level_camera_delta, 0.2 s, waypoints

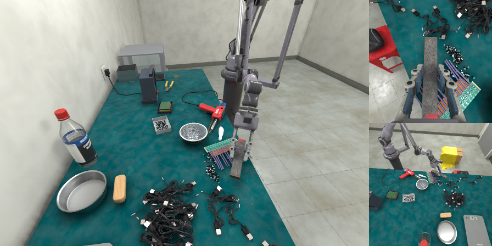R 176 466 418, -22 81 -55, -93 0 37, 31. Camera 1282, -3 61 80, 100 4 0

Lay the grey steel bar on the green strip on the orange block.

R493499523501519499469
